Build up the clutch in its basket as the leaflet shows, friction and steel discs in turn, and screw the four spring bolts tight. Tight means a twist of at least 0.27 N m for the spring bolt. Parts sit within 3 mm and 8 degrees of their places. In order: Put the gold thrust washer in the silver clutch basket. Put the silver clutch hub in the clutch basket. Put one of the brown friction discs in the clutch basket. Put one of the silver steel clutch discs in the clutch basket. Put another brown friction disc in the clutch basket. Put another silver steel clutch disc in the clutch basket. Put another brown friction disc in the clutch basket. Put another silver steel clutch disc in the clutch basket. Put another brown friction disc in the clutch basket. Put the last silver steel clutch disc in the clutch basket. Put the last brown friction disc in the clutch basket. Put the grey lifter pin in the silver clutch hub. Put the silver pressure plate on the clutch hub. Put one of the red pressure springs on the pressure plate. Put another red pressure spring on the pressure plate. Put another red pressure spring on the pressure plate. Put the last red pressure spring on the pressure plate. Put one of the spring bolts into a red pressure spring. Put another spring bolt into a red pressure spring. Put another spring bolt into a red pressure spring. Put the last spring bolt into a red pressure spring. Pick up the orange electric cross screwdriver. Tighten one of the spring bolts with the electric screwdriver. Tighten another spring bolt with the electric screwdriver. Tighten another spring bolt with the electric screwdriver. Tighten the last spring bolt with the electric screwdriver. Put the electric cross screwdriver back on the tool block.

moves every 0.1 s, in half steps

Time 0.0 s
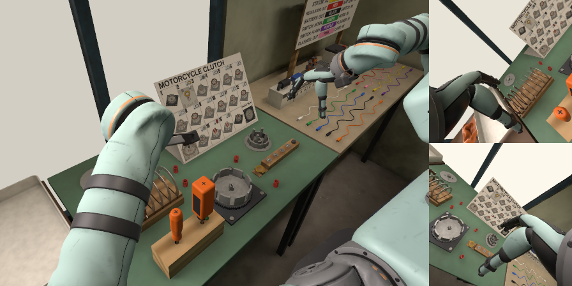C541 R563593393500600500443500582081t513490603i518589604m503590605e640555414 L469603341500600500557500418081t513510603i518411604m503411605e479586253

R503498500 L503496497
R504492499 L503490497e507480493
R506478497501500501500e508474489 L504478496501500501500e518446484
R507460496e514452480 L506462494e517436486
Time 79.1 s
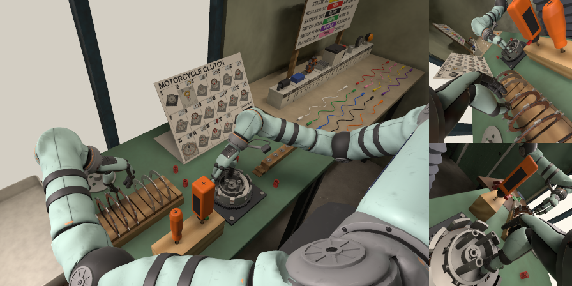C541 R515664391487599488429483432058t512491604i513587605m505536563e606634402 L449643365500600500428500431018t513476604i520445605m506445605e469605290

R493502510
R494498512
R498496514
R501494512
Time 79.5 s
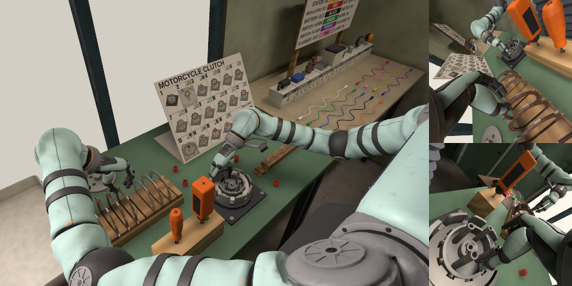C541 R514664394488598488429483432055t517494604i513587605m505536563e605632402 L449643365500600500428500431018t513476604i520445605m506445605e469605290

R500488510t494496499
R500480510t493495498
R502474506
R503476500t499499500
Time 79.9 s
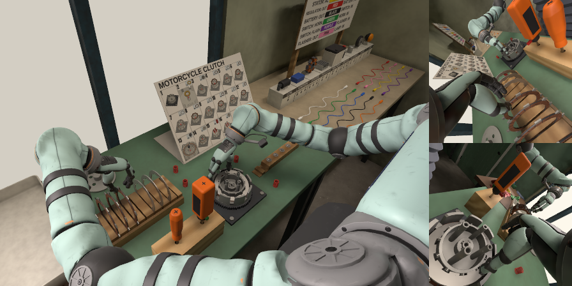C541 R513661396488599488429483432058t512491603i513587605m505536563e604631404 L449644365500600500428500431018t513476604i520445605m506445605e469605290

R503482498
R503488498t501501501
hold
R502496499
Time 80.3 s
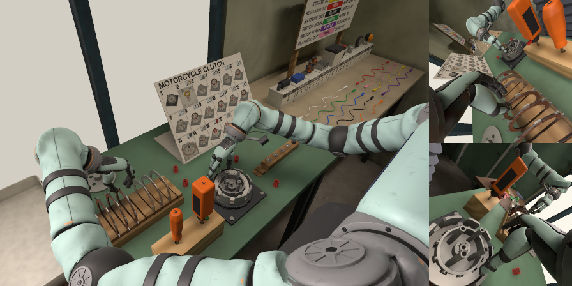C541 R514659395488599488429483432058t512491604i513587605m505536563e604630405 L449643365500600500428500431018t513476604i520445605m506445605e469605290

hold
hold
R509502488
R515508479
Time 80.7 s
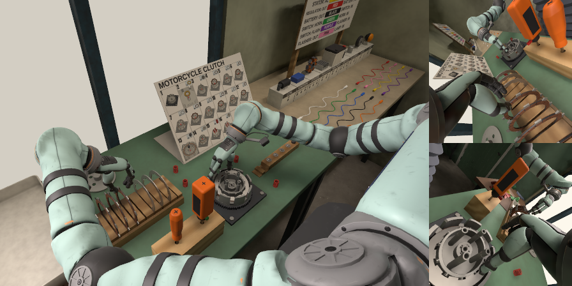C541 R514659394488599488429483432058t512491604i513587605m505536563e605631404 L449644365500600500428500431018t513476604i520445605m506445605e469605290

R512516479
R508522484
R501518494
R495512506
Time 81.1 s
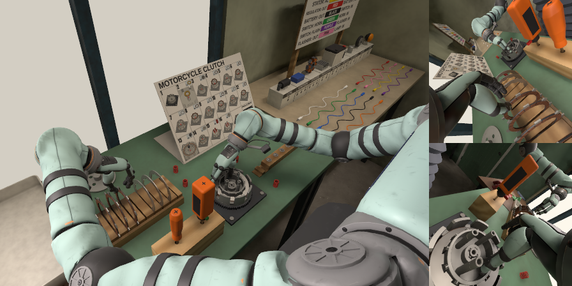C541 R515664392488598488429483432058t512491604i513587605m505536563e606633402 L449643365500600500428500431018t513476604i520445605m506445605e469605290

R494504512
R494498512
R497496512
R500494513t496498499
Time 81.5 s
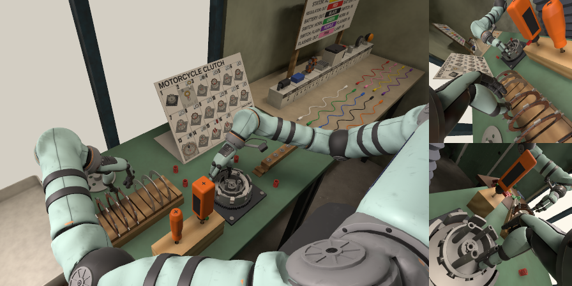C541 R514664394488598488429483432055t518495605i513587605m505536563e605632402 L449643365500600500428500431018t513476604i520445605m506445605e469605290

R501486512t494496499
R502478509t492494498e492494503
R501474504
R502476499t499499500
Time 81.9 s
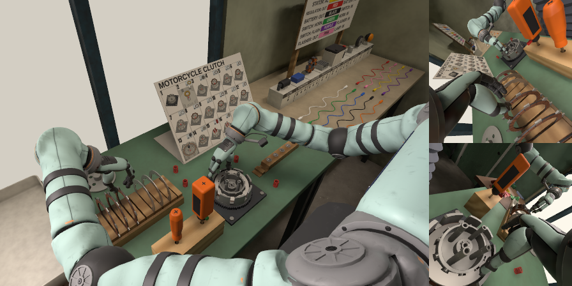C541 R513660395487598488429483432059t511490603i513587605m505536563e604631403 L449644365500600500428500431018t513476604i520445605m506445605e469605290

R503482498
R503488498
hold
hold
hold
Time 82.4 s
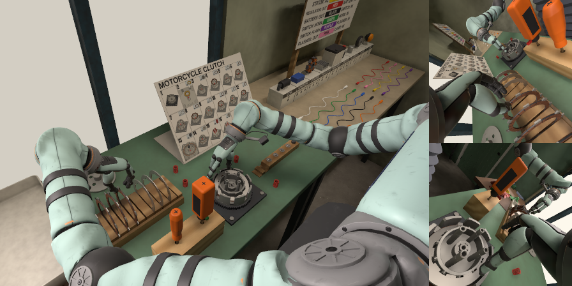C541 R514659395488599488429483432058t512491604i513587605m505536563e604631404 L449644365500600500428500431018t513476604i520445605m506445605e469605290

hold
R500510503
R499520506
R501516504
